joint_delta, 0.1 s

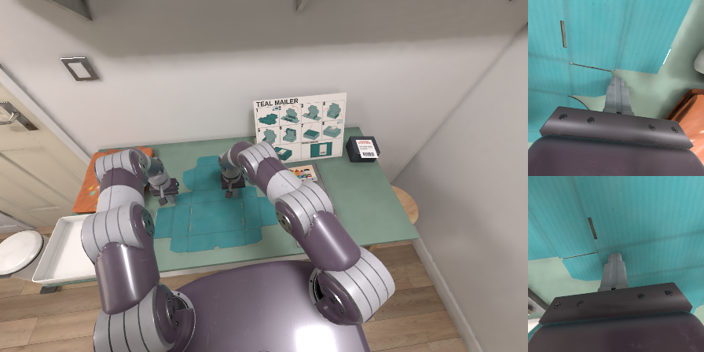R joints -24 75 10 56 0 39 27, 529 25 15, 0 0 -100, 5 100 0, 0. L joints 12 69 14 61 -1 34 -13, 545 295 14, 0 1 -100, 4 100 1, 0. Torso joints 760. Base. Head -10 54. Camera 15 -11 846, 57 -10 -81, -17 -98 0

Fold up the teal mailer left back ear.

R500505500497501498499501 L497490501508502503501500 B500500500
